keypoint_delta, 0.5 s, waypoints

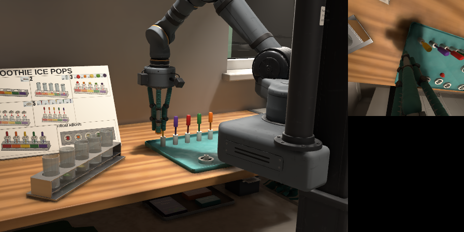R -43 357 1357, 0 100 0, 3 0 100, 18. Base. Camera 445, 0 23 97, 100 -2 0

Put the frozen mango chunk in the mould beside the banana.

R354452387503499505503499496 B500500500
